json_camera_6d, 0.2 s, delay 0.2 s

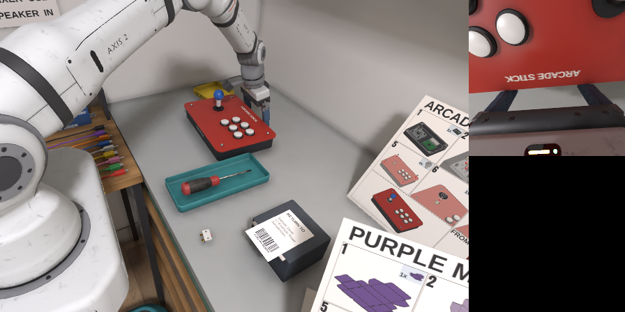R 77 -141 996, 13 70 71, -46 -59 66, 110. Base. Camera 554, 6 -77 -63
{"arm": {"position": [0.077, -0.141, 0.996], "rotation": [-0.881, 0.406, -0.241, -0.455, -0.593, 0.664], "gripper": 0.110}, "base": [0.000, 0.000, 0.000]}

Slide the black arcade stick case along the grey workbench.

{"arm": {"position": [0.048, -0.131, 0.988], "rotation": [-0.888, 0.391, -0.241, -0.444, -0.592, 0.673], "gripper": 0.110}, "base": [0.000, 0.000, 0.000]}
